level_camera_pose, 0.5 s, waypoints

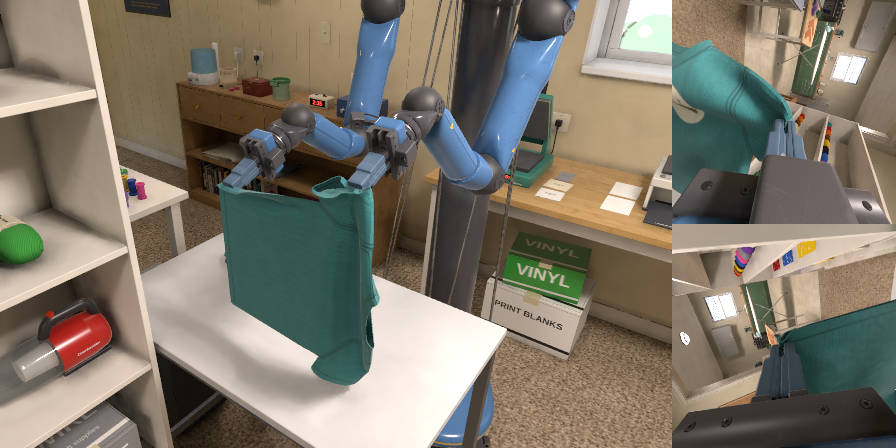R -200 420 950, -55 38 -75, 22 93 31, 4. L 44 337 770, -54 38 -75, -22 -93 -30, 3. Base. Camera 823, 1 47 88, 100 -2 0
R450605487445538425522593531004 L511584442446538425478407470003 B500500500

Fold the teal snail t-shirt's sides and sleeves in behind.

R448605490444537426522593530000 L508584444444537426477407471000 B502500511
